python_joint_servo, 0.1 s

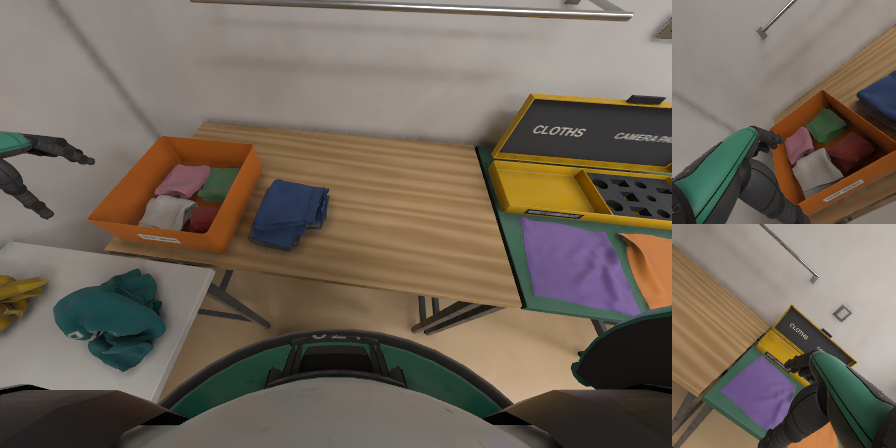R joints 14 147 -95 121 65 49 34, 158 -568 229, 25 -2 -97, 97 -7 25, 96, tips 15 -12 123, 21 105 124, 4 106 125, -12 107 121, -28 101 104. L joints 69 118 -75 117 104 -35 -10, 377 494 268, 13 -1 -99, -99 11 -13, 96, tips 15 12 123, 21 -106 124, 4 -106 125, -12 -107 122, -27 -101 104. Torso joints 329. Base. Head 0 54. Camera 93 0 572, 54 0 -84, 0 -100 0
right.servo_j([0.251, 2.559, -1.661, 2.115, 1.141, 0.847, 0.593])
right.gripper.move(0.096)
right.move_thumb(0.015, -0.012, 0.123)
right.move_index(0.021, 0.105, 0.124)
right.move_middle(0.004, 0.106, 0.125)
right.move_ring(-0.012, 0.107, 0.121)
right.move_little(-0.028, 0.101, 0.104)
left.servo_j([1.200, 2.056, -1.305, 2.043, 1.812, -0.614, -0.176])
left.gripper.move(0.096)
left.move_thumb(0.015, 0.012, 0.123)
left.move_index(0.021, -0.106, 0.124)
left.move_middle(0.004, -0.106, 0.125)
left.move_ring(-0.012, -0.107, 0.122)
left.move_little(-0.027, -0.101, 0.104)
torso.move(0.329)
base.move(0.000, 0.000, 0.000)
head.move(-0.001, 0.948)

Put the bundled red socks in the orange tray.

right.servo_j([0.204, 2.556, -1.673, 2.103, 1.165, 0.901, 0.583])
right.move_little(-0.029, 0.104, 0.102)
left.servo_j([1.223, 2.081, -1.320, 2.030, 1.863, -0.632, -0.240])
left.move_little(-0.028, -0.104, 0.102)
